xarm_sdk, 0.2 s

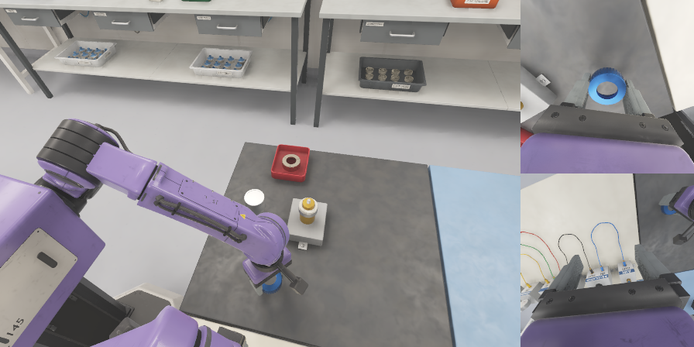R 586 -28 307, 0 0 -100, 0 100 0, 94. L 556 214 52, 0 0 -100, -60 -80 0, 58. Base. Camera 668 -23 756, -26 59 -76, 94 33 -7
right.set_servo_cartesian([586.5, -28.4, 307.0, 180.0, 0.0, 180.0])
right.set_gripper_position(850)
left.set_servo_cartesian([556.3, 214.4, 51.9, 179.9, -0.2, -36.7])
left.set_gripper_position(526)
base.move(0.0, 0.0, 0.0)

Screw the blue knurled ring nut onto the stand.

right.set_servo_cartesian([586.5, -27.8, 306.9, 180.0, 0.0, 180.0])
left.set_servo_cartesian([566.3, 265.9, 116.7, 179.9, -0.2, -30.2])
left.set_gripper_position(433)
